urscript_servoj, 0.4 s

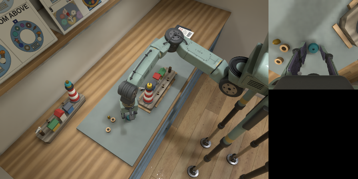R joints 8 103 -94 100 102 -84 136, 609 343 35, 0 0 -100, -71 -71 0, 44. Torso joints 615. Base. Camera 320 730 977, 32 -48 -82, -84 -54 -1
servoj([0.1429, 1.8037, -1.6469, 1.7466, 1.7866, -1.4604, 2.3699])
rq_move(162)
set_torso([0.615])
set_base([0.000, 0.000, 0.0000])

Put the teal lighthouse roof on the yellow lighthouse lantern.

rq_move(192)
